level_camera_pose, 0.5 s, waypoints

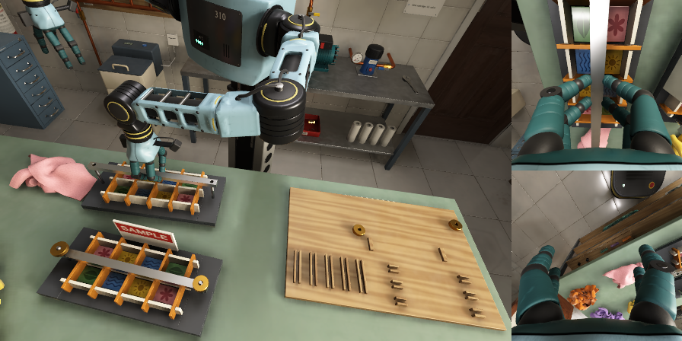R -541 404 774, 0 100 0, 80 0 -60, 112, tips 19 -66 131, 19 66 131, -19 66 131, -19 -66 131. L -231 549 458, 0 100 1, -10 1 -99, 11, tips 19 14 130, 19 -13 131, -19 -14 131, -19 14 130. Base. Camera 1500, 6 75 66, 100 -7 0
R365601443500600500580500440112t500500500i500500500m500500500r500500500 L442637365500600501490501401011t500500500i500500500m500500500r500500500 B500500500

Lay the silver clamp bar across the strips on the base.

R365601444500600500580500440112 L442639364500600501490501401000t500476488i500537476m500534478r500465477
